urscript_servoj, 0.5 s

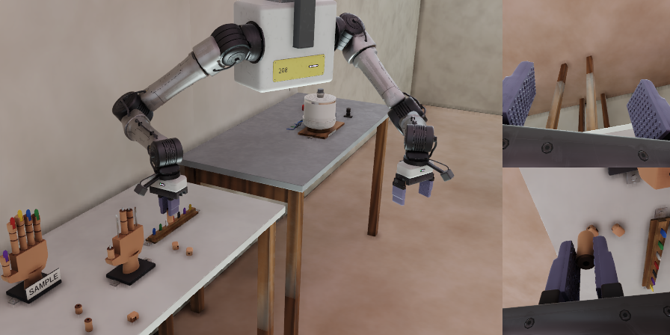R joints -41 45 31 116 52 -89 60, 220 -541 973, 0 0 -100, -87 -49 0, 17. L joints 48 9 -51 74 41 -101 45, 576 53 1013, 0 0 -100, 0 -100 0, 94. Torso joints 524. Camera 1620 -1139 1719, -79 49 -38, 53 85 0
servoj([-0.7098, 0.7854, 0.5373, 2.0217, 0.9160, -1.5450, 1.0441]) # right
rq_move(208) # right
servoj([0.8382, 0.1499, -0.8829, 1.2836, 0.7080, -1.7631, 0.7800]) # left
rq_move(0) # left
set_torso([0.524])

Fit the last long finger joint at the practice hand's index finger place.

servoj([-0.7914, 0.8860, 0.8332, 1.8466, 1.1040, -1.6183, 0.8204]) # right
rq_move(255) # right
